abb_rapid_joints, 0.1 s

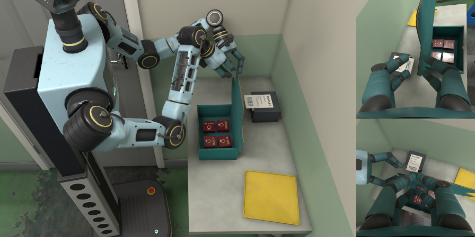R joints 42 -14 -44 96 -4 -106 129, 523 72 313, 61 8 -79, 13 -99 0, 0, tips 19 -6 132, 19 8 132, -19 6 132, -19 -8 132. L joints 33 9 2 82 54 -98 7, 574 148 223, 20 -71 -68, -97 -5 -23, 25, tips 19 21 131, 19 -21 131, -19 -21 131, -19 21 131. Torso joints 844. Base. Camera 235 -720 1051, 7 63 -77, 98 -17 -5
T_ROB_R: MoveAbsJ [41.8,-13.6,-44.2,96.5,-3.6,-105.6,128.5], vmax, fine, tool0;
T_ROB_R: g_MoveTo 0.0;
T_ROB_R: Set_thumb [18.6,-5.7,131.8];
T_ROB_R: Set_index [18.6,7.9,132.1];
T_ROB_R: Set_middle [-18.6,6.0,132.2];
T_ROB_R: Set_ring [-18.6,-7.7,132.3];
T_ROB_L: MoveAbsJ [32.9,9.1,2.3,81.6,53.8,-98.5,7.4], vmax, fine, tool0;
T_ROB_L: g_MoveTo 25.4;
T_ROB_L: Set_thumb [18.6,21.1,131.0];
T_ROB_L: Set_index [18.6,-20.5,130.8];
T_ROB_L: Set_middle [-18.6,-20.5,130.8];
T_ROB_L: Set_ring [-18.6,21.2,131.2];
Set_torso [844.5];
Set_base [0.0,0.0,0.0];

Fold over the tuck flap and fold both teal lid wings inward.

T_ROB_R: MoveAbsJ [44.6,-13.1,-42.7,92.7,-0.8,-103.1,127.1], vmax, fine, tool0;
T_ROB_R: Set_thumb [18.6,-1.5,130.2];
T_ROB_R: Set_index [18.6,1.6,128.2];
T_ROB_R: Set_middle [-18.6,-1.3,128.3];
T_ROB_R: Set_ring [-18.6,-1.0,128.5];
T_ROB_L: MoveAbsJ [30.7,8.5,1.7,79.7,53.2,-95.3,4.7], vmax, fine, tool0;
T_ROB_L: g_MoveTo 24.4;
T_ROB_L: Set_thumb [18.6,18.6,131.0];
T_ROB_L: Set_index [18.6,-18.7,130.8];
T_ROB_L: Set_middle [-18.6,-18.7,130.8];
T_ROB_L: Set_ring [-18.6,18.7,131.2];
Set_base [0.1,0.1,0.0];
